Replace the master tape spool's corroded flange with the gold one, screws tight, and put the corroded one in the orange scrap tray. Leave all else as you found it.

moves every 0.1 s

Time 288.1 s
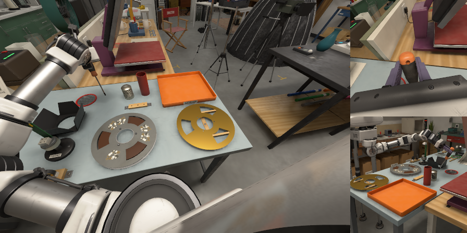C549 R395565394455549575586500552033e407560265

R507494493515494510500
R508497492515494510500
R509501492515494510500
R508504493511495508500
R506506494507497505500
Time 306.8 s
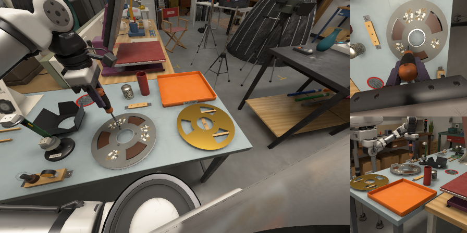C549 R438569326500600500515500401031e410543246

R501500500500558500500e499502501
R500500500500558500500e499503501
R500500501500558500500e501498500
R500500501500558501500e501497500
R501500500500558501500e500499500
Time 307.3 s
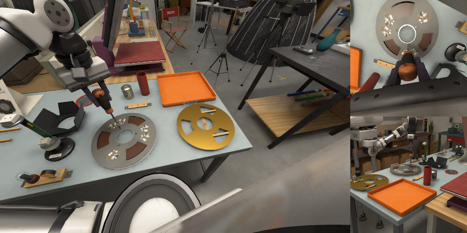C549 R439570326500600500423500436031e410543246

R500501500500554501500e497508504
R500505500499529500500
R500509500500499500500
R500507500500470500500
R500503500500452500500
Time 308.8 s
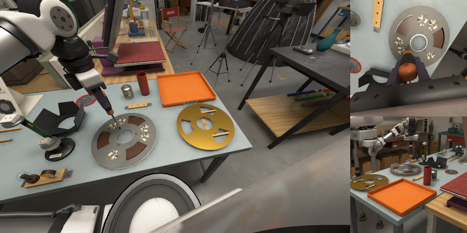C549 R438572325499600499576500435031e413537243

R501502501501441499500e500500499
R501502501501441499500e499502500
R501502501501441500500e499502500
R501502501501441500500e499503500
R501502501501441500500e498504501
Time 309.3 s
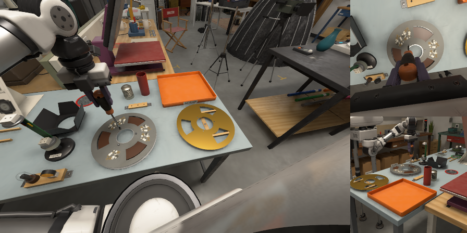C549 R439571325500600499595500532031e413537243

R500502501501441500500e500500499
R500502502501442500500e501498498
R500502502501442500500e499501500
R500502502501441500500e498504501
R500501501501441500500e500500498
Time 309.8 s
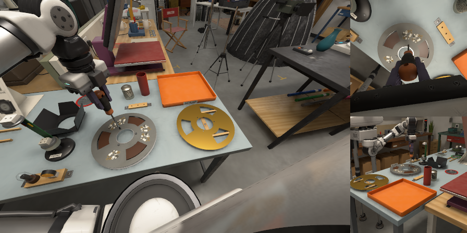C549 R439572326501600499522501598031e413537243

R500501501501441500500e501499499
R500501501500445500500e500499499
R499501501500464500500
Re500501500
hold
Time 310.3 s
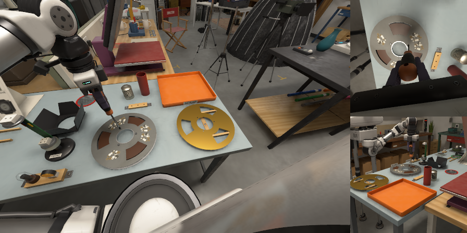C549 R439571326501600500451500587031e413536243

hold
R500496500500507501500
R500492500500516501500
R500493500500533501500
R500497499500548500500
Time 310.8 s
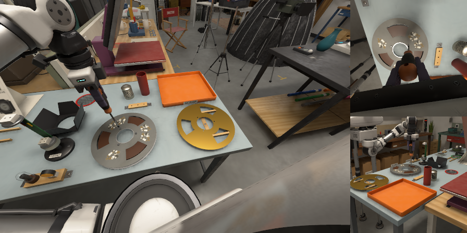C549 R439569326500600500464500593031e412538245

R500500499500557500500e493515507
R500500500500558500500e499502501
R500499499500558501500e502495498
R500500499500558500500e499501500
R499500499500558500500e499502500
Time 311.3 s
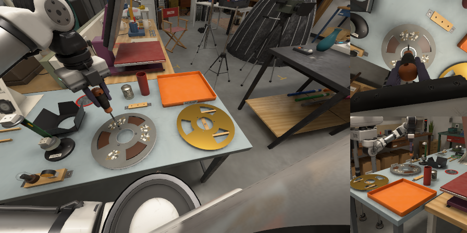C549 R439569325500600500567500574031e410542246

R499500500500558500500e501499499
R499500500500558501500e501498499
R500500500500558501500e500499500
R500500500500558500500e500500501
R499500500500558500500e500501501
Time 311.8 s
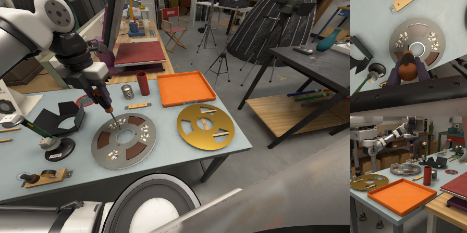C549 R439570325500600500598500481031e410542246

R499499500500558500500e500501500
R499499500500558501500e501497499
R500500500500558501500e500500501
R500500501499558501500e499502502
R500500501499559500500e501499501
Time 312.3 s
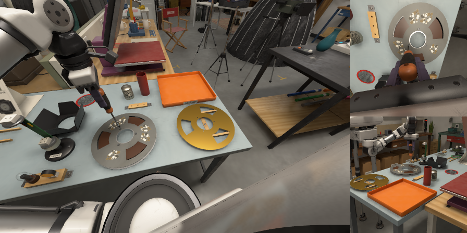C549 R439569325500600500535500406031e410543246

R500500501499559500500e500500502
R500500500500558500500e499502501
R500500501500558500500e500499499
R500500501500558500500e502495497
R500500500500558501500e499502500
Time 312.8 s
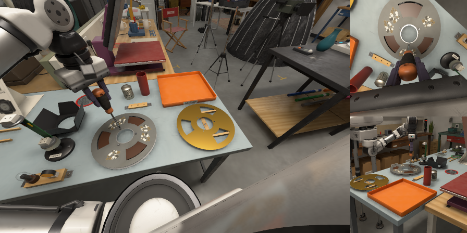C549 R439569326500600500446500416031e411542246

R501500500500558501500e499502501
R501501501500553500500e497507503
R500505500500529500500
R500509500500499500500
R500507500500470500500
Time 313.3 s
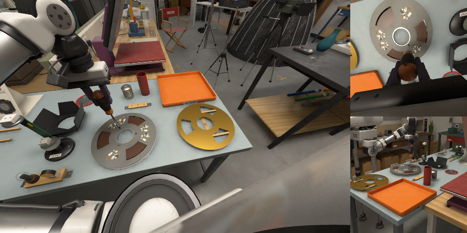C549 R439571326500600500403500477031e410544247

R500503500500452500500
R500503500500443499500
R500502500500442499500e505490494
R500502500500441499500e502496497
R500502500500441499500e500500499
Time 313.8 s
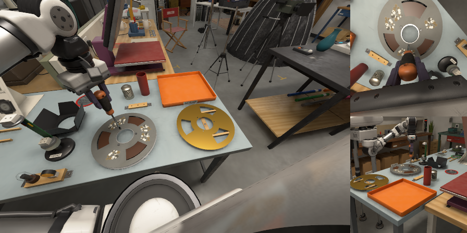C549 R438571326499600500454500411031e413537243

R500502499501441499500e499502499
R501502499501441499500e497506500
R501502500501441499500e498504500
R501502500500442499500e499502500
R501502501501442499500e500501499
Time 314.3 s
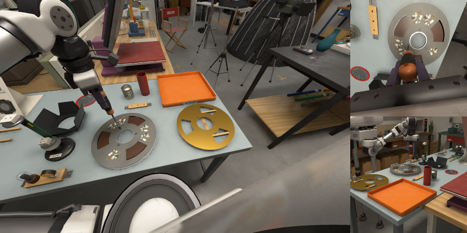C549 R438571325499600500553500415031e413537243

R501502501501441499500e500500498
R501502501501441499500e499502499
R501502501501441500500e497505500
R501502501501441500500e500501498
R501502501501441500500e501499497
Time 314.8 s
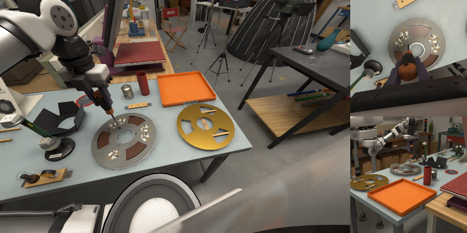C549 R439571325500600499600500502031e413537243

R501502501501441500500e499502499
R501502501501441500500e497504500
R500502502501441500500e498503500
R500502502501441500500e500501499
R500501502501441500500e500500499
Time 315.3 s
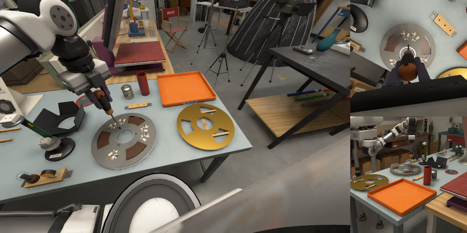C549 R439571325501600499541501591031e413537243

R500501501501441500500e501499499
R500501501501442500500e500500499
R500501501500446500500e501499499
R500501501500464500500
hold
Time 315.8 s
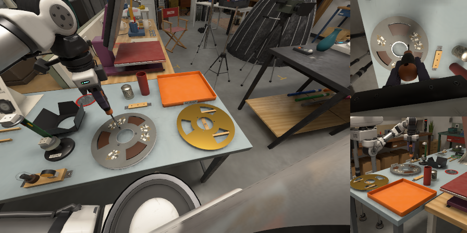C549 R439571326501600500455500590031e414536243

hold
hold
R499496500500507500500
R500492500500516500500
R500493500500533501500e491516510
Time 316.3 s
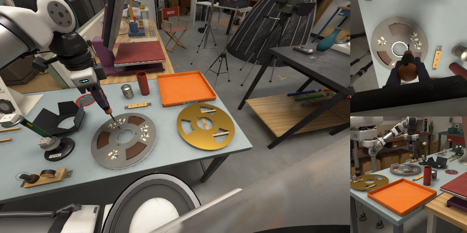C549 R439570326500600500459500591031e413536243

R500497500500548501500e489521512
R500500500500557500500e493515508
R500500499500558500500e498505502
R500499499500558500500e499502500
R499500499500558501500e500500500
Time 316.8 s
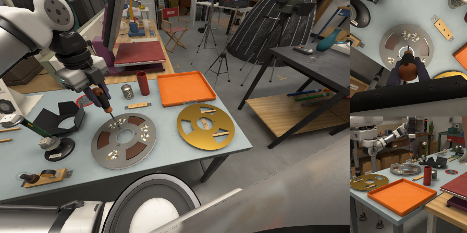C549 R439569326500600500541500591031e410542246

R499500500500558501500e501497498
R499500499500558501500e500500500
R500499499500558500500e499502501
R500500500499558500500e500500499
R499500500499558500500e502496498
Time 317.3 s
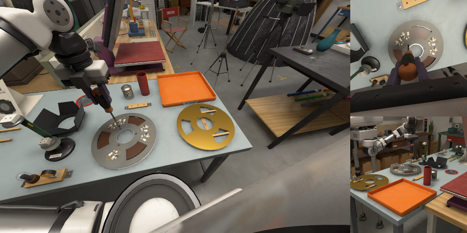C549 R439569325500600500600500502031e410542246

R499500500500558500500e500501500
R499500500500558500500e499502500
R500500501500559501500e500499500
R500500501500559501500e501498500
R500499501500558500500e500500500
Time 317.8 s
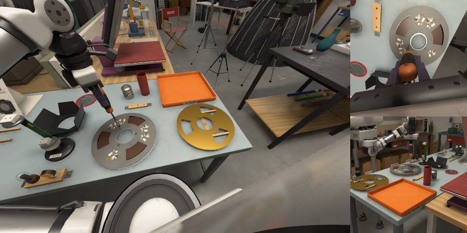C549 R439569326499600500553500415031e410542246

R499499500500558500500e500500500
R500500500500558500500e500500501
R500501500500558501500e500500501
R500501501499558501500e500501502
R500500501499558501500e500500502
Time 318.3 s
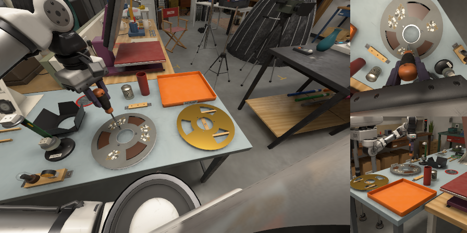C549 R438569326500600500455500411031e410543246

R501500501500558500500e500500501
R501500500500558500500e501497498
R500501500500553500500e499503501
R500505500
R500508500500499500500
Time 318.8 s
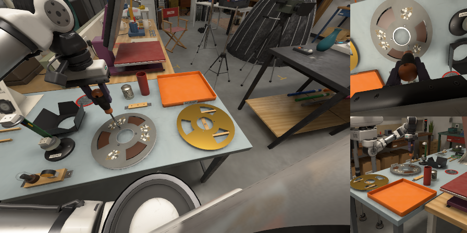C549 R439570326500600500402500478031e410544247

R500506500500470500500
R500503499500452500500
R500503500500443500500e510480489
R500502500500441499500e505490494
R500502500500441499500e500499499
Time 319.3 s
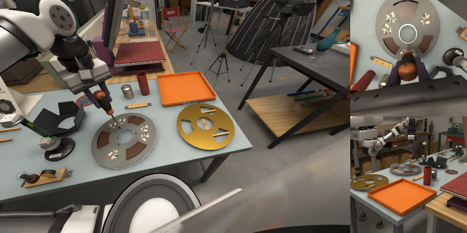C549 R438571326499600500438500422031e413537243

R500502500500441499500e499502500
R501502500500442499500e499502499
R501502500501441499500e500501499
R501502500501441499500e500500498
R501502500501441499500e499502498
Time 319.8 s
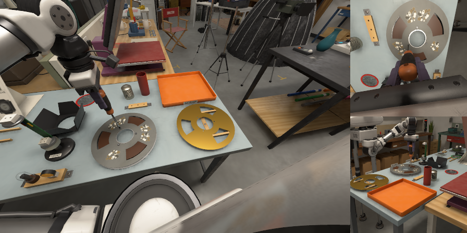C549 R438571325499600499544500410031e413536243

R501502500501441499500e497505500
R501502500501441499500e497506501
R501502501501442499500e500500498
R501502501501442499500e500500498
R501502501501441500500e499502499
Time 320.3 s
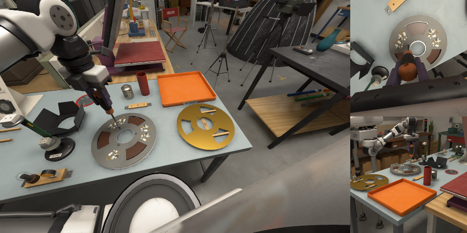C549 R439571325500600499600500491031e413536243

R501502501501441500500e499503500
R501502501501441500500e499502500
R501502501501441500500e498504500
R500502502501441500500e500500499
R500502502501441500500e501498499
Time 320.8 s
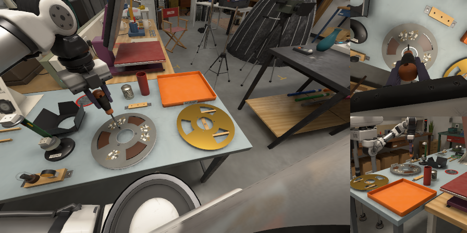C549 R439571325500600499559500581031e413537243

R500501502501441500500e499501500
R500501501501441501500e498504501
R500501501501441500500e501499499
R500501501501445500500e503494497
R500501501500464500500
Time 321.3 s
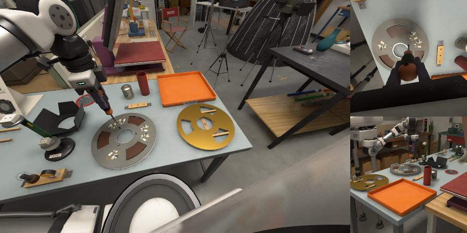C549 R439571326501600500462500593031e413536243

hold
hold
R499501500500500500500
R500500500500501500500
R500496500500507500500
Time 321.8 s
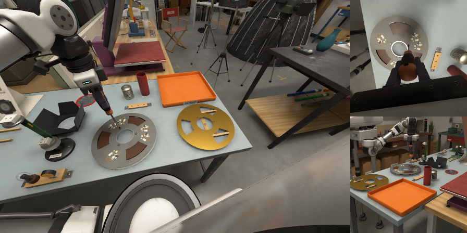C549 R439571326501600500451500587031e414535242

R500492500500516501500
R500493500500533500500
R500497499500548500500e488525513
R500500499500556500500e491519509
R500500500500558501500e498505502
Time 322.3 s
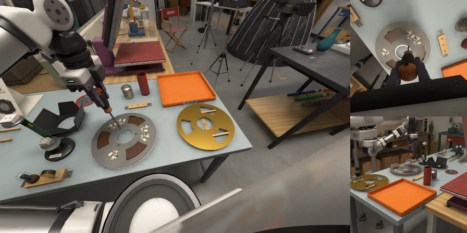C549 R439569326501600500511500599031e411542246

R500499499500558501500e499502501
R499500499500558500500e499502500
R499500500500558500500e500500499
R499500500500558500500e501498499
R500499500500558501500e501499499
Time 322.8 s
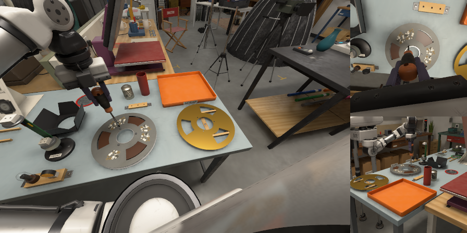C549 R439569325500600500586500551031e410542246

R499500500500558501500e500500500
R499500500500558500500e499502500
R499500500500558500500e500500501
R500500500500558500500e501498498
R500500500500558501500e500501501
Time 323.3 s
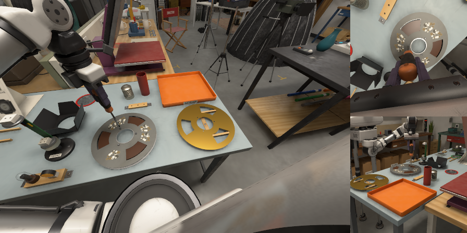C549 R439569325500600500583500444031e410542246

R500500500500558501500e499502502
R499500501499559501500e501497500
R499499501499559500500e502495498
R500499500500558500500e499502501
R500500500500558500500e499502501
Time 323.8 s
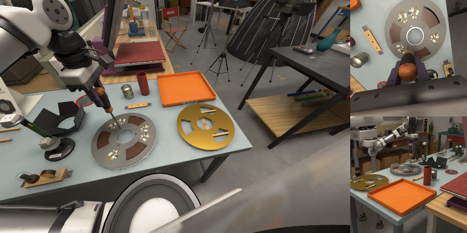C549 R438569326500600500494500400031e410542246

R500501501500558501500e501498500
R501501501500558501500e500501502
R501500500500558500500e499502501
R500500500499558500500e500499500
R500501500500553501500e500500500
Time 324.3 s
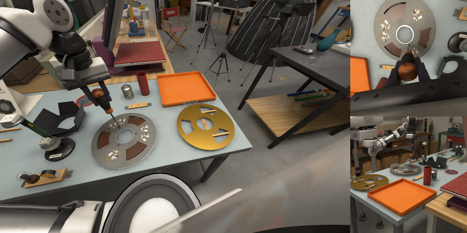C549 R439569326500600500412500453031e410543246

R501505500500529501500
R500508500500499500500
R500506500500470499500
R500503500500452500500
R500503500500443500500e509482491
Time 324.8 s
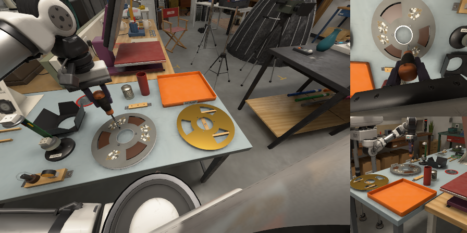C549 R439571326500600501412500453031e412539244

R499502500500442499500e504492495
R499502500500442499500e499502499
R500502500500441499500e500500499
R501502499500441500500e501499498
R501502499501441499500e499502499
